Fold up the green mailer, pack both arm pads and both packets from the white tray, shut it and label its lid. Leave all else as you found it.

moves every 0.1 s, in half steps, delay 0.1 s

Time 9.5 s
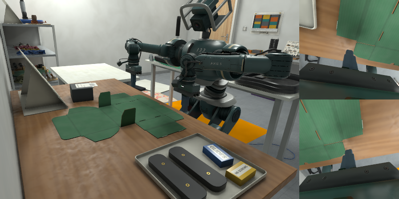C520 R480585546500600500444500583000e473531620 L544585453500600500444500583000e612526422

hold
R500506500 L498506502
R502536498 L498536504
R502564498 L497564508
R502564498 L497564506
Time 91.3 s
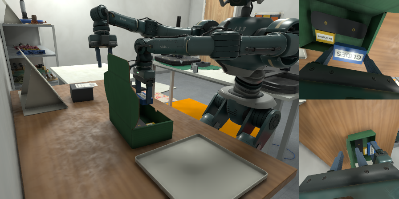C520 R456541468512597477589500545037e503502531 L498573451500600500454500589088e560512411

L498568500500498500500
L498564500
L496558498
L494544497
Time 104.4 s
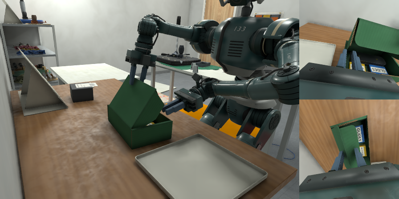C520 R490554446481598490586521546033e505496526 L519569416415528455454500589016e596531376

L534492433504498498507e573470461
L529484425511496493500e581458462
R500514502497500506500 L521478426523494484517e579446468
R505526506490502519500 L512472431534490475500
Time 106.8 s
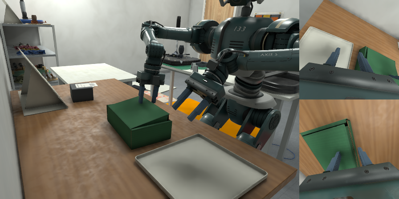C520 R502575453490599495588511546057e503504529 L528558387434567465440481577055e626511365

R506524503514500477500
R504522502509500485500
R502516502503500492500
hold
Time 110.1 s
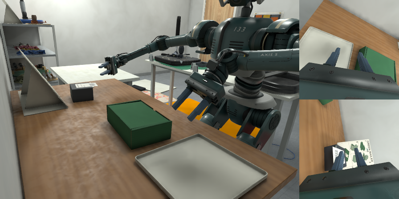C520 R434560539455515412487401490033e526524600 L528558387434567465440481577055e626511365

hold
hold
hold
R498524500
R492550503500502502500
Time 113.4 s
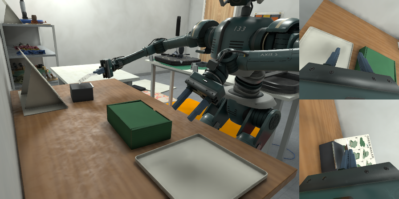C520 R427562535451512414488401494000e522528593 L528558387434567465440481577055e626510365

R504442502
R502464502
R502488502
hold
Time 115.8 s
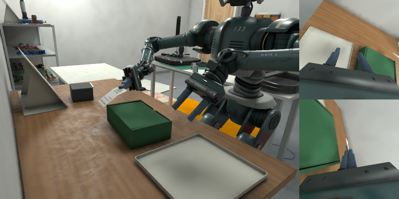C520 R476560453460524412475404486000e508526573 L528558387434567465440481577055e626511365

R570486471e481452466
R566486478504498496500e485456465
R559486482e489462465
R547488488502500498500e491468471
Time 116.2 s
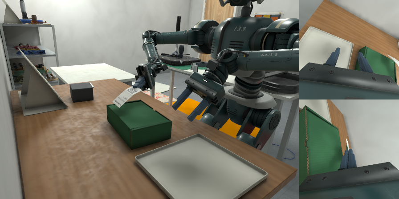C520 R490557447461527412472405484000e504516565 L528558387434567465440481577055e626511365

R535492493502500498500e494474476
R522496498e497484488
R510496499
hold
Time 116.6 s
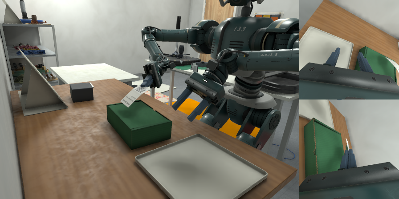C520 R497555445461528412471406483000e503510560 L528558387434567465440481577055e626511365

hold
R504524498
R508546497
R508552497
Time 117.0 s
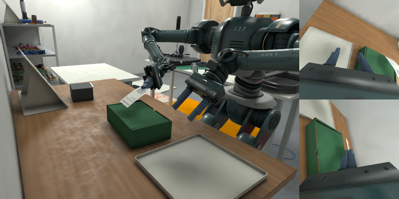C520 R498559445461528412470406483000e503512560 L528558387434567465440481577055e626510365

R508548497
R508540501e501526494
R509534505
R509530505
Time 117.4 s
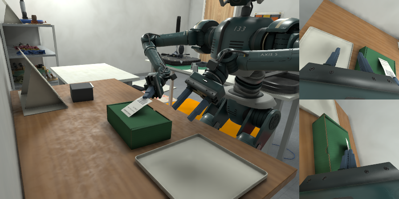C520 R499569445461528412471406483000e503520558 L528558387434567465440481577055e626510365

R508528503
R506524503
R504522504500500498510
R502510502500500498508
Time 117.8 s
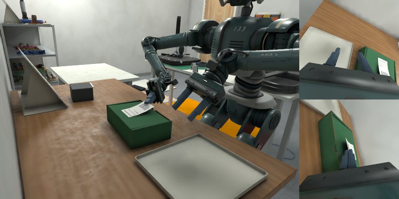C520 R501575446461528412471406483000e504525558 L528558387434567465440481577055e626510365

R500500500500500500510
R500494500
R502494502
R515496509
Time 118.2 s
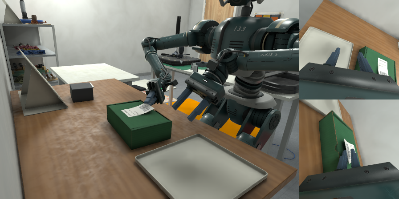C520 R501575446461528412470406483012e504525558 L528558387434567465440481577055e626510365

R528500515
R534502521e503504510
R532500519e501498506
R519498510e500500504
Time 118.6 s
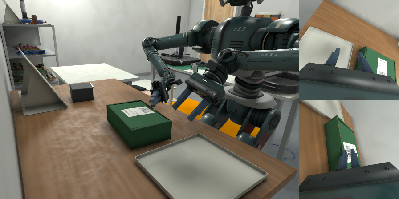C520 R507575450461528412470406483012e505526560 L528558387434567465440481578055e626510365

hold
hold
R500500500
R500500500502500496497
R494494497512500479500
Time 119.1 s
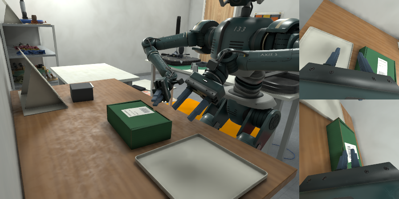C520 R509574450461528412470406483012e505526560 L528558387434567465440481577055e626511365

R485484491524498460500
R485480491531498451500e487382473 Le498500500
R485482491531500451493e494370458
R479492488528500453500e503376447
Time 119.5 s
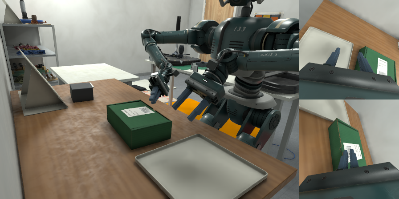C520 R507572449469545416452417473007e503511558 L528558387434567465440481577055e626511365

R470504485522500462500e512394435
R464516483514502479500
R468532483
R481540490
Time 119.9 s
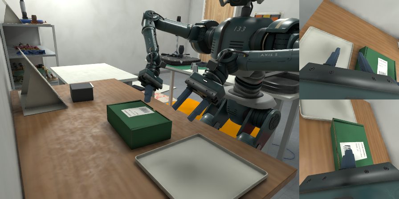C520 R501572445487567427429442459000e504490546 L528558387434567465440481577055e626511365

R492534497
R494504497
R485482493
R466480481
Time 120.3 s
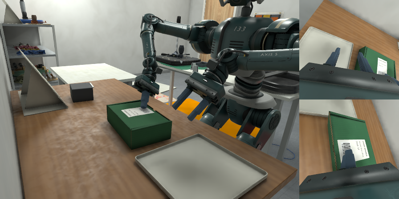C520 R498577444488567427429443459000e503494543 L528558387434567465440481578055e626511365

R455494474
R468518481
R485528491
R491506495
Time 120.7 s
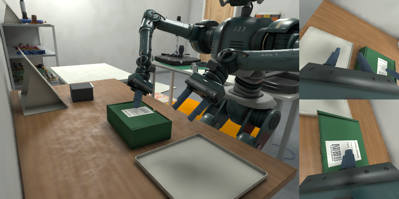C520 R490576440487567427429443459000e504491537 L528558387434567465440481577055e626511365

R485484491
R466482481
R456494476
R468516481
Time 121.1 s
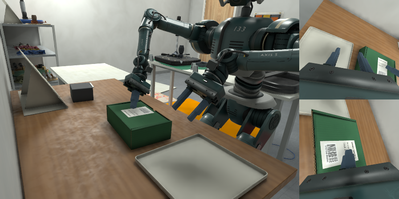C520 R486575437487567427429443459000e505489533 L528558387434567465440481577055e626511365

R487532491
R498524498
hold
hold
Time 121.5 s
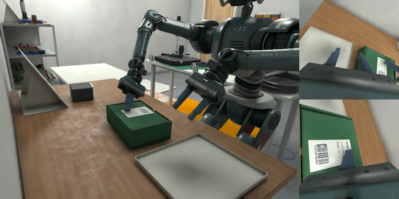C520 R482577435487566426429442460000e505492529 L529558387434567465440481578055e626511365

hold
R505488506
R513456511502500498523
R530428519
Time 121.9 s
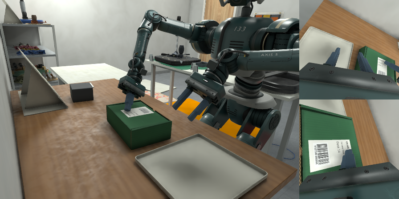C520 R482576435487567427429442459000e505490530 L528559387434567465440481577055e626511365

R545422528500500500540
R555426533502502500540
R560428535502500500540
R560428537500500500540
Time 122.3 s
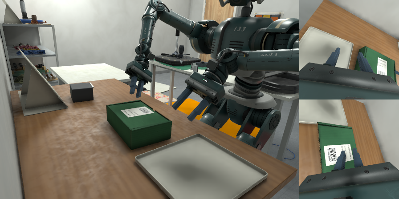C520 R491560440487567427429443460027e510475536 L528558387434567465440481578055e626511365

R556434535500500500540
R536458521500500500532
hold
R502500500
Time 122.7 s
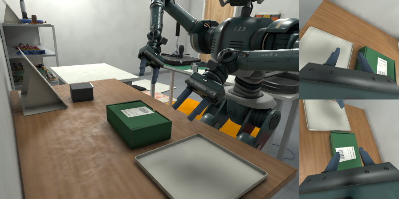C520 R502547447487567427429442460063e517463544 L528558387434567465440481578055e626511365

hold
hold
hold
hold
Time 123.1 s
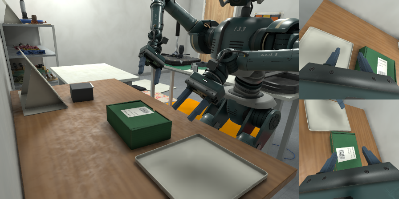C520 R503547447487567427429442460077e518462544 L528558387434567465440481577055e626511365

hold
hold
hold
hold
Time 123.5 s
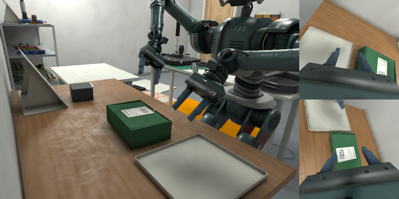C520 R503547447487567427429442460077e518462544 L528558387434567465440481577055e626511365

hold
hold
hold
hold
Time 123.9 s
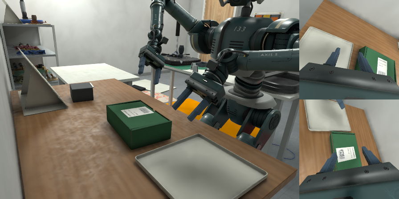C520 R503547447487567427429442460077e518462544 L528558387434567465440481577055e626511365

done
